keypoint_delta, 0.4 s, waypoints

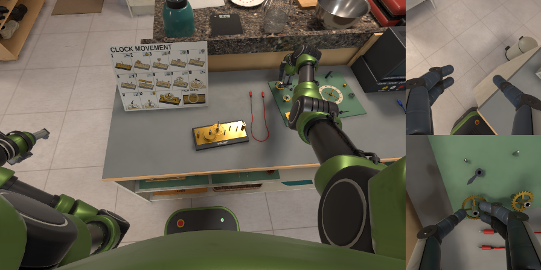R 402 765 683, 0 100 0, 8 0 -100, 22, tips 0 -20 145, 12 19 146, -12 19 146. L -559 587 252, -41 84 36, 66 0 75, 67, tips 0 43 145, 12 -41 147, -12 -41 147. Base. Camera 822, 0 90 44, 100 0 0

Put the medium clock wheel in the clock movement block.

R500504500501500496500500505t500504500i500497500m500496500 L500500500497500496503500503t500500500i500500500m500500500 B500500500
